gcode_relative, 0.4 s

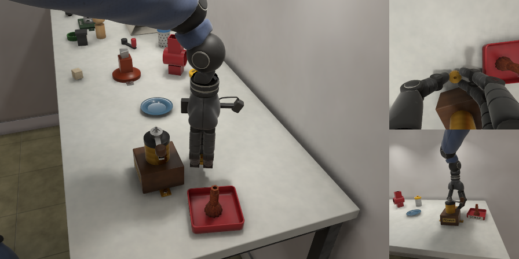R 779 -522 53, 0 0 -100, -58 -81 0, 19, tips 0 -22 176, 15 20 178, -15 20 178. Base. Camera 408 -1071 618, 43 68 -59, 85 -53 2

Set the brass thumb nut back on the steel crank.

G91 G1 X-30.1 Y12.7 Z84.9 A0.1 B-0.2 C0.0 S4.6
M100 (thumb) 0.0 1.9 -0.2
M100 (index) 0.0 -1.3 -0.6
